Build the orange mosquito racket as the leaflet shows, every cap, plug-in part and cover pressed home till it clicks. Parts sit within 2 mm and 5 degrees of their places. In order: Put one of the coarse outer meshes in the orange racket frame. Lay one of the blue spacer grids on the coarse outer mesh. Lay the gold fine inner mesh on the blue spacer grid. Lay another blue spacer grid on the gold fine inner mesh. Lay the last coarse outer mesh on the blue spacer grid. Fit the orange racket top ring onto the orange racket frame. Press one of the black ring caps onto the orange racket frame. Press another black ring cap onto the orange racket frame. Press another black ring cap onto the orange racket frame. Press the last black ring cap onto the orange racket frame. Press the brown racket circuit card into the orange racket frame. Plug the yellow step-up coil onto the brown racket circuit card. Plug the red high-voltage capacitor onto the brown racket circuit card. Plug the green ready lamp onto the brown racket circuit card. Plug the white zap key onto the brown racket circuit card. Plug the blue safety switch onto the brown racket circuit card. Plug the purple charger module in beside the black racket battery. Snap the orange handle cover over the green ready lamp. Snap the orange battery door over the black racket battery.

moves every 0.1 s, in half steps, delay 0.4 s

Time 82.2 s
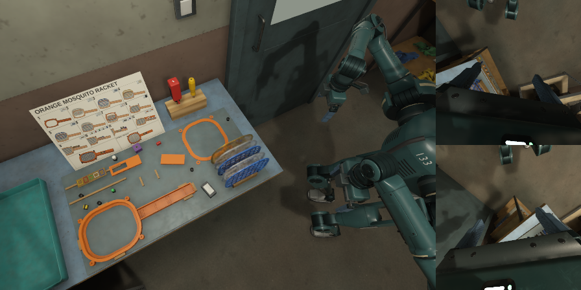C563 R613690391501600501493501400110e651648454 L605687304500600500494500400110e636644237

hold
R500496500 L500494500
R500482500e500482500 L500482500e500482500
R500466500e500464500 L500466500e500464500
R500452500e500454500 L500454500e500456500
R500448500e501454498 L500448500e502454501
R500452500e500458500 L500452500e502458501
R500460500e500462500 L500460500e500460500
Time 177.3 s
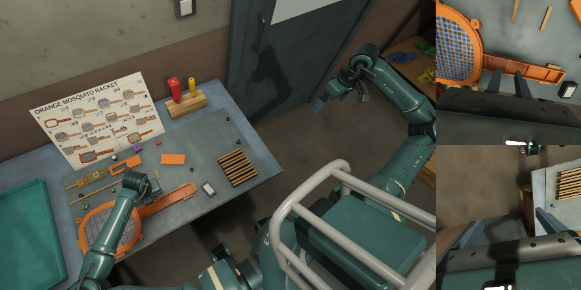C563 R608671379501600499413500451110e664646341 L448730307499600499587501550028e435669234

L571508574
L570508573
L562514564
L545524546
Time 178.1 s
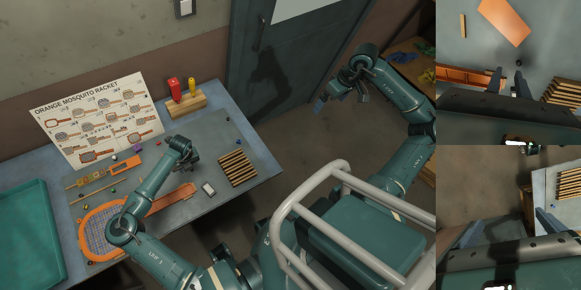C563 R608671379501600499413500451110e665646341 L478734340499600499587501550028e448674273

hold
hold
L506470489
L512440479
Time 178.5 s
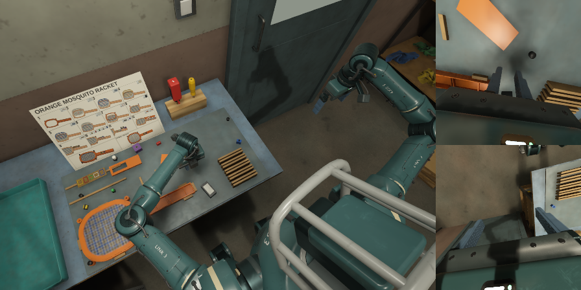C563 R608671379501600499413500451110e665646341 L481738344500600499587501549028e451676276

L514424473
L515424471
L513438477
L510458485
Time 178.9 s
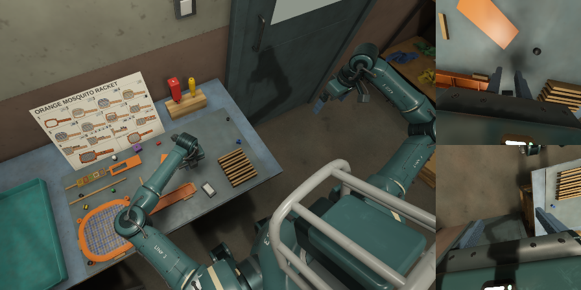C563 R608671379501600499413500451110e665646341 L482736343500600499587500549028e451675275

L505478491
hold
hold
hold
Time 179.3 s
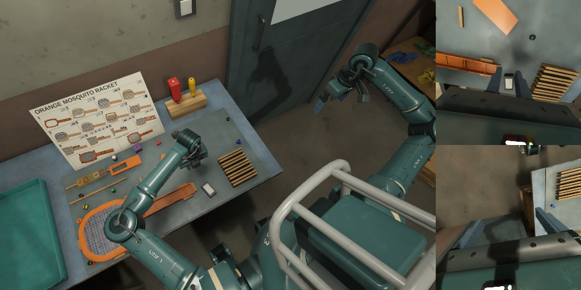C563 R608671379501600499413500451110e665646341 L485720337500600500587500549028e448668273

hold
L503514522
L504526547
L506540566
L508548577
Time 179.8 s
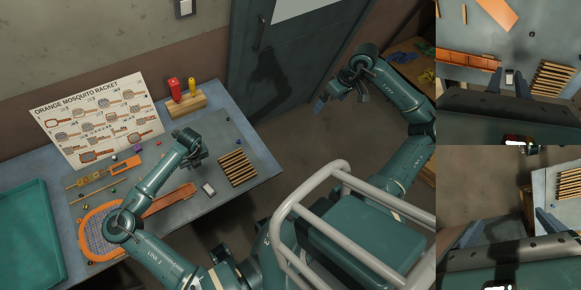C563 R608671379501600499413500451110e665646341 L486717336500600499587500549028e447667273

L506556579500498500500
L505558571
L503556551502500501500
L502546530
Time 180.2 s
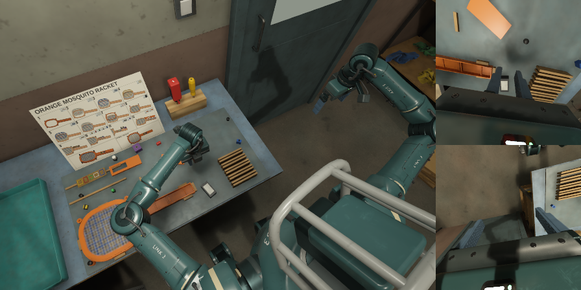C563 R608671379501600499413500451110e665646341 L486722345500600499587500549028e452669279

L501528511502500501500
hold
hold
hold
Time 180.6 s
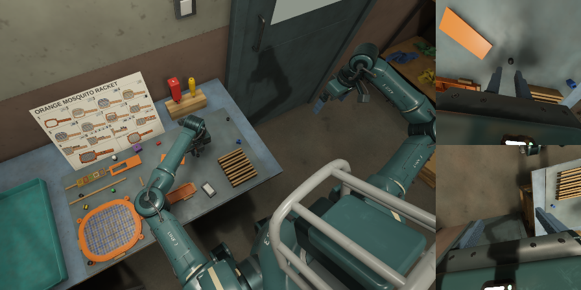C563 R608671379501600499413500451110e665646341 L487734359500600498587501550028e464674289

hold
L499516502
L499530502
L500532500
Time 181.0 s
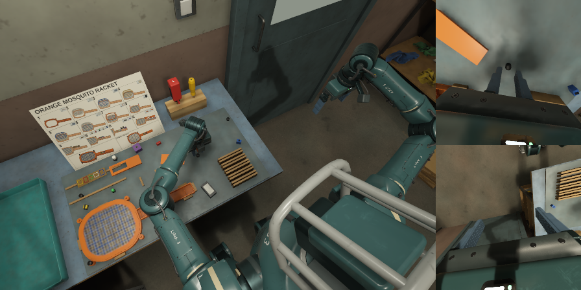C563 R608671379501600499413500451110e665646341 L487738361500600499587501549028e466676290

L500524500
L500520500
L500518500
hold
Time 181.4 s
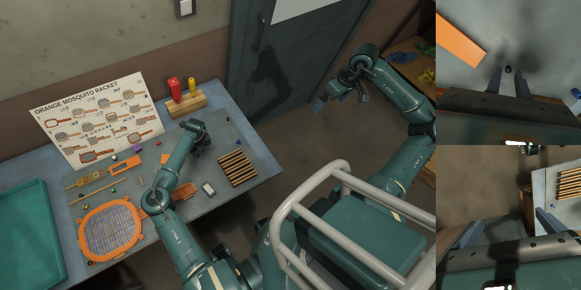C563 R608671379501600499413500451110e665646341 L487742361500600499587501549028e466677290

hold
L500500500502500501472
hold
hold
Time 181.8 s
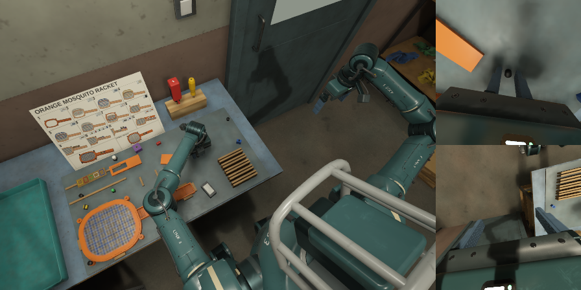C563 R608671379501600499413500451110e665646341 L487746361500600499587501549028e467679291

hold
hold
hold
hold
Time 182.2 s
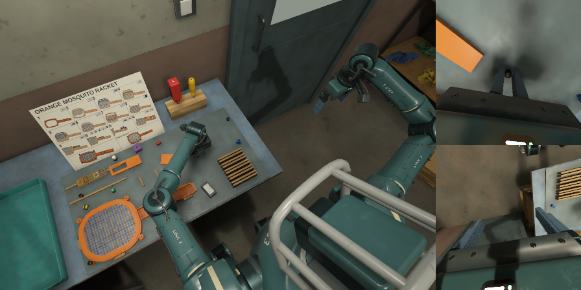C563 R608671379501600499413500451110e665646341 L487746361499600499587501549015e467679290

hold
L500476500
L498450496
L488434480
L475434460
L461456436
L452482419498500499500
